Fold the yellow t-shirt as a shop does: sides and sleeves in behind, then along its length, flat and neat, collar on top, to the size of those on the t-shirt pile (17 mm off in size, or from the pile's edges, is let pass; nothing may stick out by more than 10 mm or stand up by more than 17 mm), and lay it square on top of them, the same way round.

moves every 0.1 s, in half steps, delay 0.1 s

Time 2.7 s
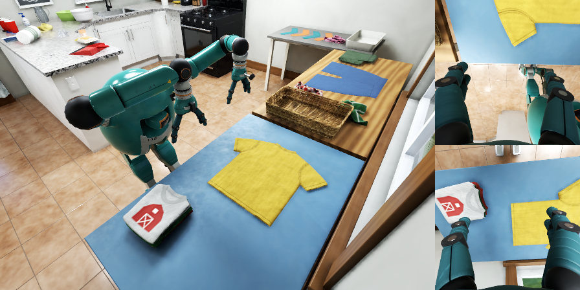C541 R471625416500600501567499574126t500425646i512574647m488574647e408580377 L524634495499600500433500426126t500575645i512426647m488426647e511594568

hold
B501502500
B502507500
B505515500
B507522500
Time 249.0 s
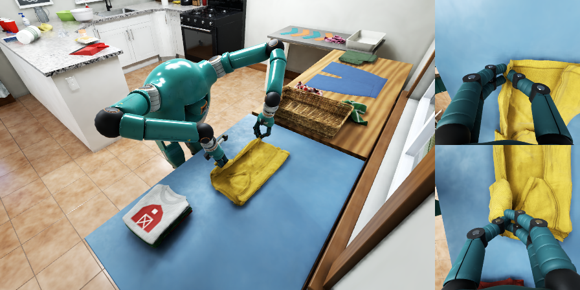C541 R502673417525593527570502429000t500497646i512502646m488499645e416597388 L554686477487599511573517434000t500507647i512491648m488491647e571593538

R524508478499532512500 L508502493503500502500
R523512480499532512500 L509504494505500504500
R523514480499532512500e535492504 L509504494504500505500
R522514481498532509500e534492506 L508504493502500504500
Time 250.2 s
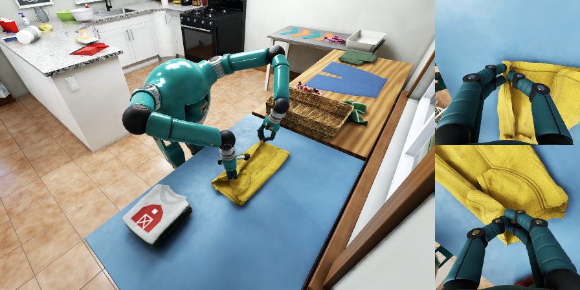C541 R514682406511598515508514401000t500498645i512503647m488498645e438597391 L558688474479596518571528435000t500507647i512491648m488491647e572598531

R508516493503522512500 L504506495502500501500
R508516493501520511500 L504506498503500502500
R508516493503520510500 L503504500
R506516495504520508500 L502504497502500501500
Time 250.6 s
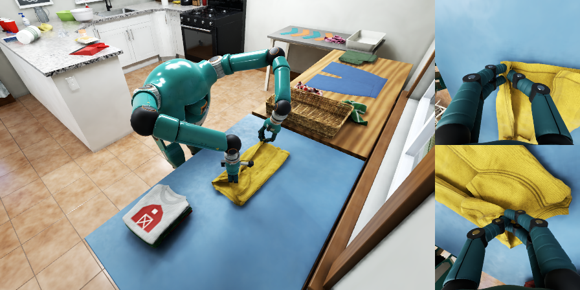C541 R516685404506599516493516402000t500498645i512503647m488498645e442598392 L559689473478595520571530436000t500507647i512491648m488491647e572600530

R505514496502516507500e521504506 L502504497502500501500
R501508498501510506500
R501500498
hold
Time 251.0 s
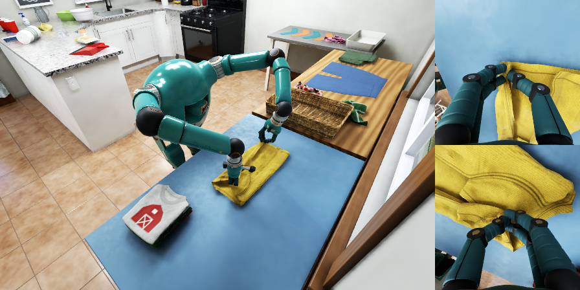C541 R516687404503599517482517403000t500498645i512503647m488498645e446599393 L559690473477595521570531436000t500507647i512491648m488491647e572601528

hold
hold
R501504498 L503502500
R504504495497500500500 L505504496
R508504493 L508506493
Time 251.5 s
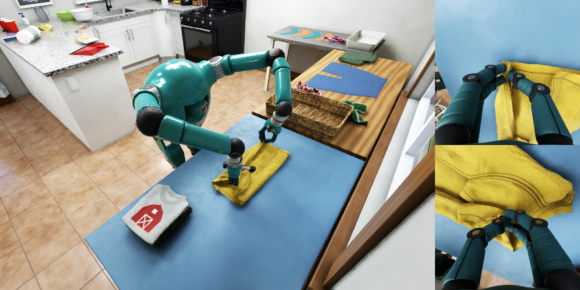C541 R517688404503599517483517403000t500498645i512503647m488498645e446599393 L560690473477595521571531436000t500507647i512491648m488491647e572601529

R508504493497500500500 L508506493
R505506494497500500500 L509506494
R505504494497500500500 L506504495
R504502495497500500500 L504502498
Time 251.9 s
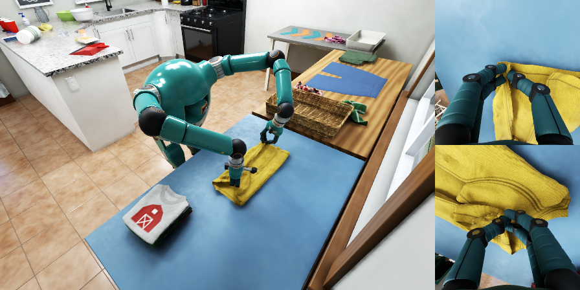C541 R518689402503599514483515403000t500498645i512503647m488498645e448600393 L562691471477595521571531436000t500507647i512491648m488491647e572602527

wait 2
L500500500
hold
Rt500523486i500482490m500487492 L500500500498500499500t500473484i500521489m500521489
R500500503494500501500t500510493i500494495m500498497 L501502498496500495500t500486491i500511494m500511494
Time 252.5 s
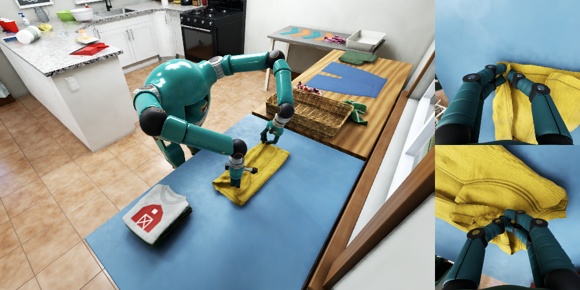C541 R518689402503599514483514402000t500498645i512503647m488498645e448600393 L562692471477595521570531436000t500507647i512491648m488491647e572602527

R500500503492500501500t500491499i500510499m500513501 L503502500492500491500t500505497i500496498m500496498
R500498503492500501500t500483500i500517500m500516501 L501502498489500489500t500515499i500489499m500489499
R500498500490500503500t500479501i500518501m500517502 L502502497487500487500t500516500i500487500m500488500e499480514
R500496500490498503500m500517502 L504500495488500486500i500490501
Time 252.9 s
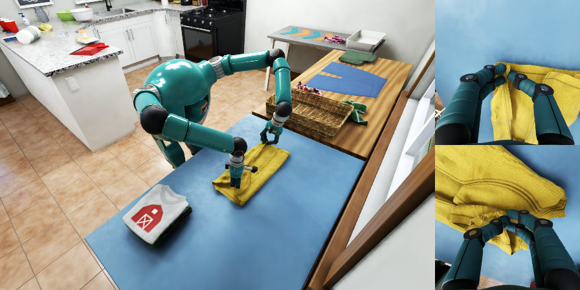C541 R518689402502600509483509402000t500492644i512510646m488505645e449599394 L562692471483597516572523435005t500511644i512488646m488488646e572601529

R500494500492494501500t500493500i500505500m500510501 L505498494487500485500t500505500i500496500m500496500
R499494502494490501500t500499500m500505500 L506502495487500487500m500499500
R500488503497486500500m500501500 L508498493489500489500t500499500
R500484503497482500500 L510498490492500491500
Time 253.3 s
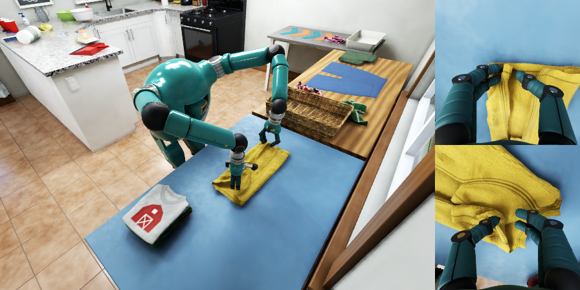C541 R518688402501600503487503401026t500478645i512521647m488521647e450596395 L564692469493600506574509433026t500522645i512479647m488479646e572597532

R500484503497480500500 L511500489
R500484503497478500500 L514502488498500499500
R499484504497476500500 L515502487
R500484507498474499500 L515502487
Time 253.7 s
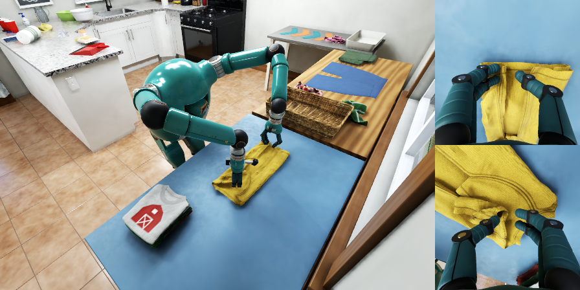C541 R518684403500600501501501400025t500478645i512521646m488521646e450595396 L566692467497600502574504433025t500522645i512479646m488479646e571597532

R498486509500472500500 L515500487
R496486512500468500500 L514496485
R495486516500466500500e498488503 L511492489
R496486522500468500500 L509484492
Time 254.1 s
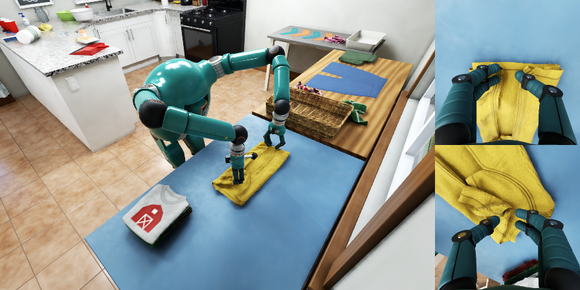C541 R518681405500600500522500403025t500478645i512521646m488521646e449594395 L569692464497600502574504433025t500522645i512479646m488479646e571598530

R495488526500470500500 L505476496
R492490527502472501500 L500468500
R493490525502474501500 L496462505
R495492524500476500500 L494462505
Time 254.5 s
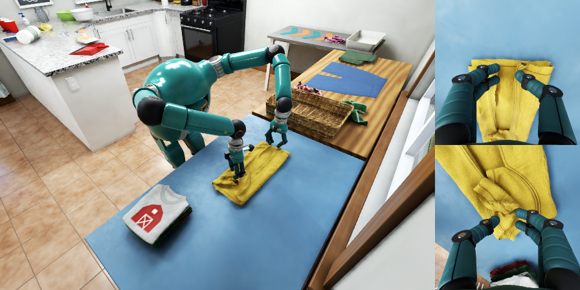C541 R516678410500600500544500410025t500478645i512521646m488521646e448592396 L571687463497600502574504433025t500522645i512479646m488479646e571596530

R495494519500482500500 L492470507
R497496510500490500500 L495484504
hold
hold
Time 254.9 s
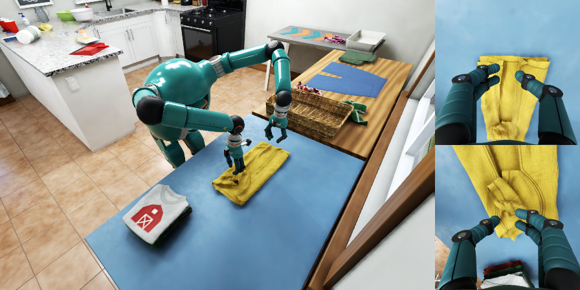C541 R515677414500600500556500417025t500478645i512521646m488521646e447591396 L569681464497600502574503433025t500522645i512479646m488479646e571593533

hold
R497500500
R496500502 B502500500
R494500505 B505500500
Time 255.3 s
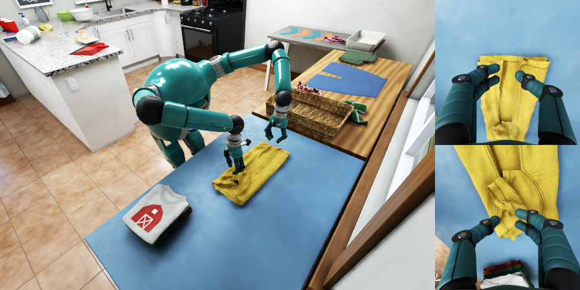C541 R515677414500600500556500417025t500478645i512521646m488521646e447591396 L569681464497600502574504433025t500522645i512479646m488479646e570593533

R491502508 B507500500
R487502513 B510500500
R483500515 B512500500
R482500517 B513500500
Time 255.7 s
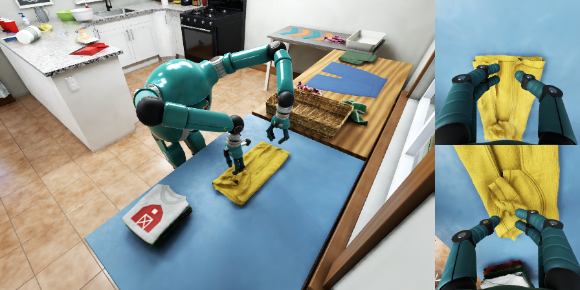C541 R515677414500600500556500417025t500478645i512521646m488521646e448591394 L572681462497600502574504433025t500522645i512479646m488479646e573593531

R481500518e493490502 B514500500
R479500521e492486504 B515500500
R479500521 Le497494498 B515500500
R477500520 B515500500
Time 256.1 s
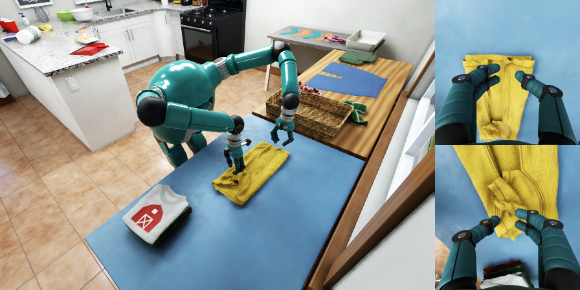C541 R515677414500600500556500417025t500478645i512521646m488521646e451588390 L576681458497600502574504433025t500522645i512479646m488479646e577593527

R478498519 B514500500
R481500518 B513500500
R484500518 B512500500
R486500515 B510500500
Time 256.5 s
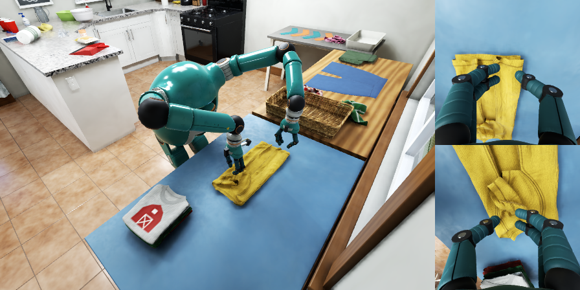C541 R515677414500600500556500417025t500478645i512521646m488521646e453587385 L581681453497600502574504433025t500522645i512479646m488479646e582592521

R490500510 B508500500
R491498508 B506500500
R494498505
hold
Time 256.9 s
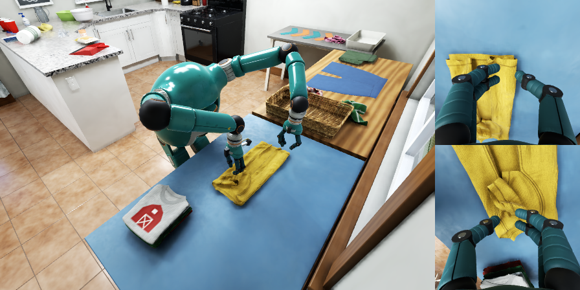C541 R516677413500600500556500417025t500478645i512521646m488521646e455587383 L583681451497600502574504433025t500522645i512479646m488479646e584592520

hold
hold
hold
hold
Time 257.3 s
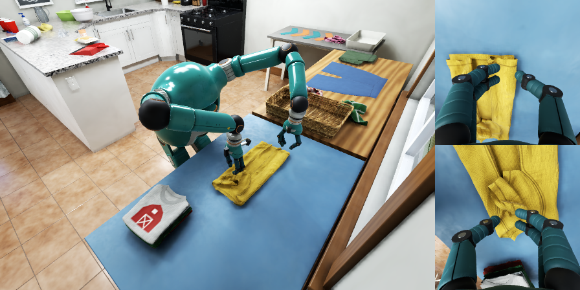C541 R515677414500600500556500417025t500478645i512521646m488521646e454586383 L583681452497600502574504433025t500522645i512479646m488479646e584592520

R494504508505494504500
R488506516508490509500
R487508517511488511500
R488508519511486511500
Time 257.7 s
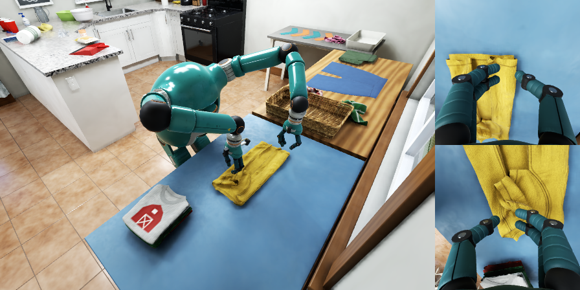C541 R514678416496600504560505420025t500478645i512521646m488521646e455587383 L583681452497600502574504433025t500522645i512479646m488479646e584592520

R488510516513484513500
R489510517513484513500
R491512516515484514500
R492512514515482514500
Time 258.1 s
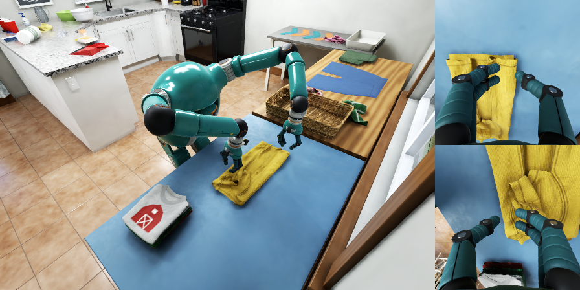C541 R511680420486598512567519428025t500478645i512521646m488521646e457591382 L583681451497600502574504433025t500522645i512479646m488479646e584592520

R491514511515482517500
R494514511515482517500
R498514506516482515500
R500514503516482515500
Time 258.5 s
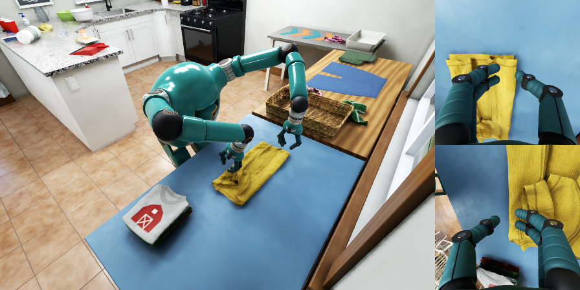C541 R509683422472594520573534441025t500478645i512521646m488521646e462596382 L583681452497600502574504433025t500522645i512479646m488479646e584592520

R502518501513486513500
R504520498507490508500
R506516495502494507500
R509512492502496507500e521508509
